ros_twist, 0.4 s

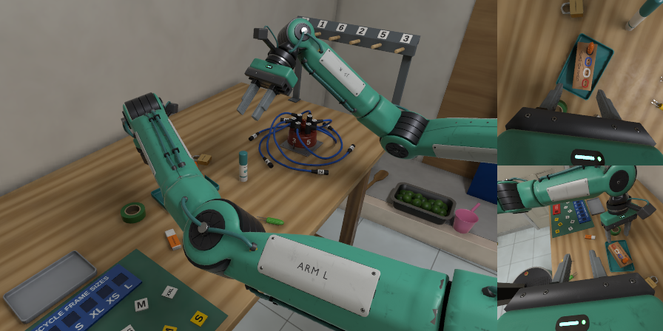R 697 21 284, -2 77 -64, 100 2 -1, 36. L 848 160 108, 15 -26 -95, -97 -24 -8, 67. Camera 180 558 648, 57 -59 -57, -72 -70 0

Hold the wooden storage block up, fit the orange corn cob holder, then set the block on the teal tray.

right_twist: {linear: {x: 0.000, y: 0.000, z: 0.000}, angular: {x: 0.00, y: 0.00, z: 0.00}}
right_gripper: {position: 0.036}
left_twist: {linear: {x: -0.008, y: 0.011, z: 0.067}, angular: {x: 0.00, y: 0.00, z: 0.00}}
left_gripper: {position: 0.067}
